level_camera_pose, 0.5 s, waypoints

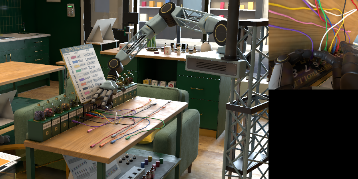R -167 649 2340, -22 84 -50, -26 -54 -80, 3, tips 0 -17 158, 30 95 176, 0 9 161, -30 109 169. Base. Camera 1569, 0 22 98, 100 -2 0
R458662835478584450474446420003t500500500i500500500m500500500r500500500 B500500500

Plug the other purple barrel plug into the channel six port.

R457662836478584451468446422000t500513492m500480486r500493504
